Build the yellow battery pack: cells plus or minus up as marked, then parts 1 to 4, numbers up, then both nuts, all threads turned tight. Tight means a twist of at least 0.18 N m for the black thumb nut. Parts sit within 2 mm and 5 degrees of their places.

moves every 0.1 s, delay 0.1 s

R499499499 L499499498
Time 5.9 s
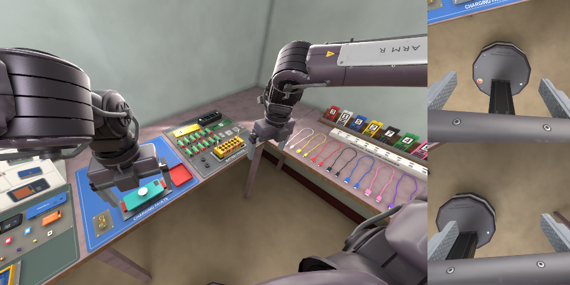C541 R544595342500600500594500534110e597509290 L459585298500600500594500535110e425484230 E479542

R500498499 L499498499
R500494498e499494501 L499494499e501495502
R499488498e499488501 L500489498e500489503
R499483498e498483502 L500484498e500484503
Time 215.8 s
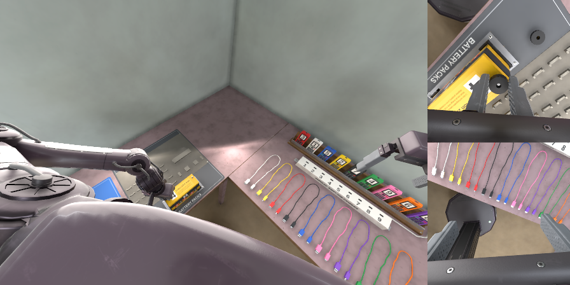C554 R608591288500600500594500465110e614505215 L447678301500600500402500522025e385565292 E520554

L501499500500556500500
L501499500500556500500
L501499500500557500500
L501499500500557500500
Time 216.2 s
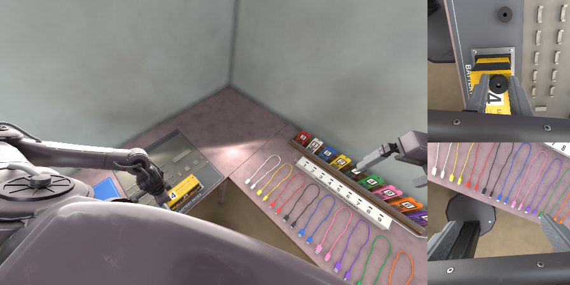C554 R608591288500600500594500465110e614505215 L447678301500600500454500589025e385565292 E520554

L501499499500557500500
L501499499500556500500
L501499499500552500500
L501499499500533500500e501498504
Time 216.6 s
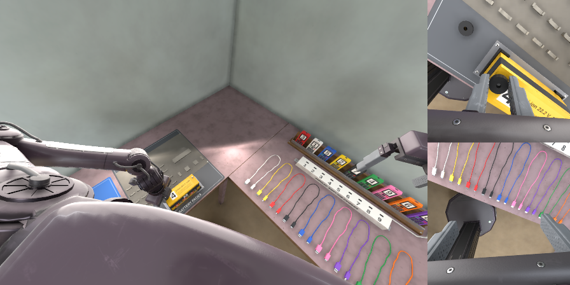C554 R608591288500600500594500465110e614505215 L447678301500600500547500589025e385564292 E520554

hold
hold
hold
L501499499500498500510
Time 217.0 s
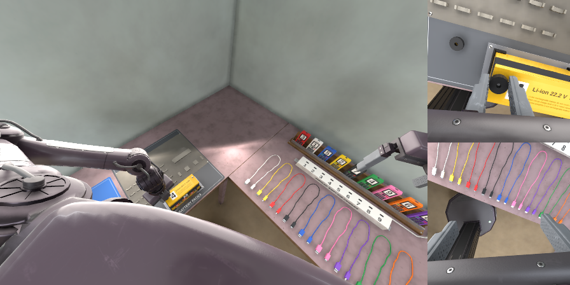C554 R608591288500600500594500465110e614505215 L447678301500600500563500578025e386564293 E520554

L501499499500492500507
L500499499500474500500
L500499499500456500500
L500499499500448500500
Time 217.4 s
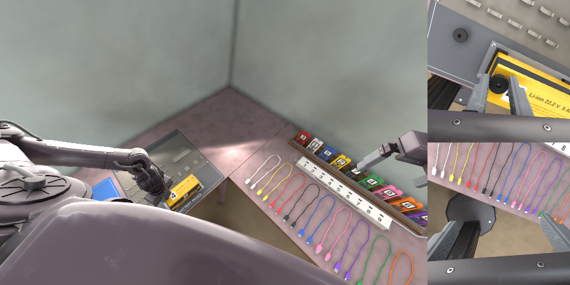C554 R608591288500600500594500465110e614505215 L447678301500600500538500592031e386564293 E520554

L500499499500446500500
L499499499500445500500
L499500498500446500500
L499500499501446500500
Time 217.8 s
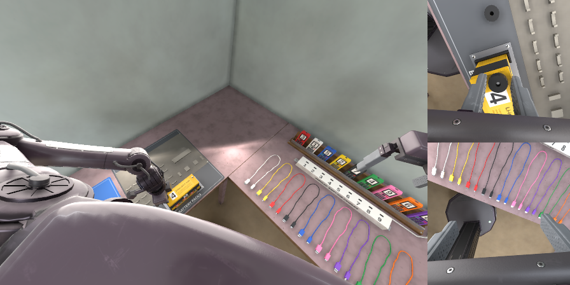C554 R608591288500600500594500465110e614505215 L447678301500600500458500591032e385564292 E520554

L500500499501446500500
L500499499500447500500
L500499499500446500500
L500500499500446500500
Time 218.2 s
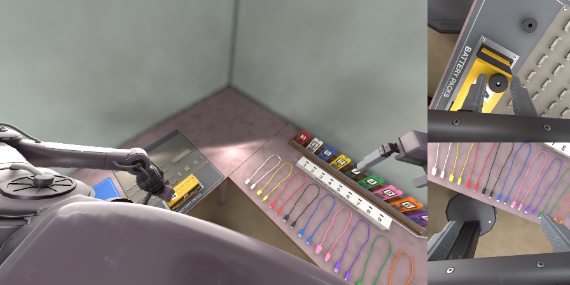C554 R608591288500600500594500465110e614505215 L447678301500600500405500531032e385565292 E520554

L499500499500446500500e501499502
L499499499500446500500
L500499500501446500500
L500500499500446500500
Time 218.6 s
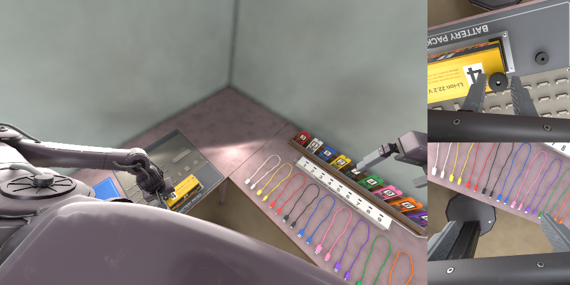C554 R608591288500600500594500465110e614505215 L447678301500600500413500451032e385565292 E520554

L500500499500446500500
L500499499500447500500
L500499498500446500500
L499500499500446500500
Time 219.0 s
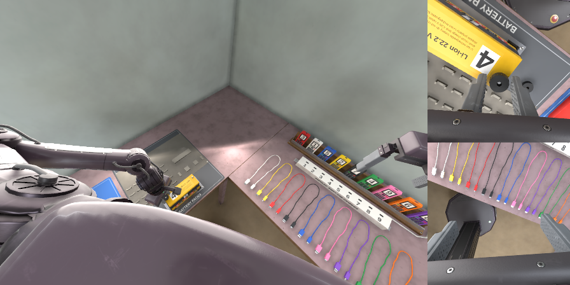C554 R608591288500600500594500465110e614505215 L447678301500600500477500403032e385565291 E520554

L500500499500446500500
L500499499500446500500
L500499499500446500500
L499500499500446500500
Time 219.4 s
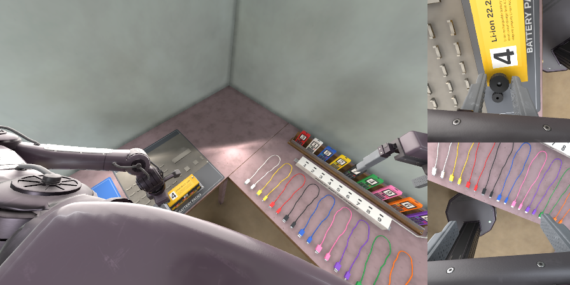C554 R608591288500600500594500465110e614505215 L447678301500600500564500423032e384566290 E520554

L500500499500446500500e501500503
L500500499500446500500
L500499500500446500500
L500499498500446500500
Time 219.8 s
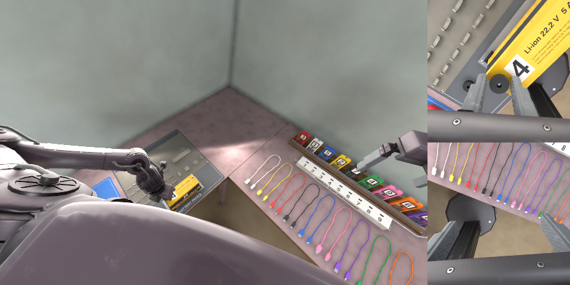C554 R608591288500600500594500465110e614504215 L447678301500600500600500496032e384566290 E520554

L500500499500450500500
L500500499500470500500
L500499499500490500500
L500499499
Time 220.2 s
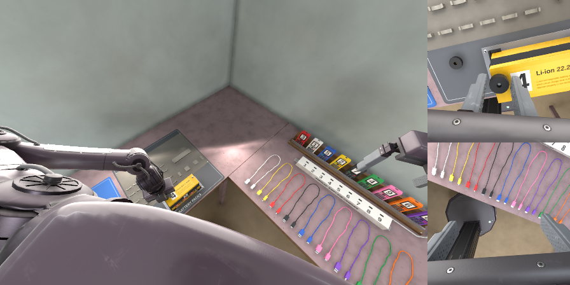C554 R608591288500600500594500465110e614504215 L447678301500600500591500542032e384566290 E520554

hold
L500500499501500500493
L500500499501502500500
L499500499500508500500
L499499499500526500500
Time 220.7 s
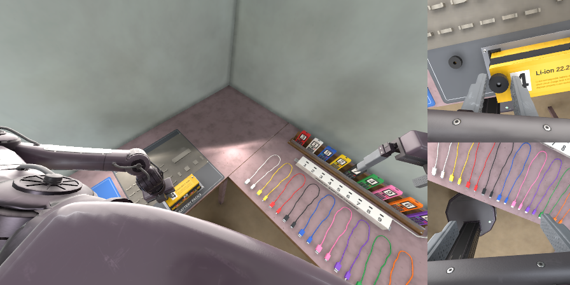C554 R608591288500600500594500465110e614504215 L447678301500600500591500541032e384566290 E520554

L500499499500544500500
L500499499500552500493
L499500499500554500500
L499500499500554500500
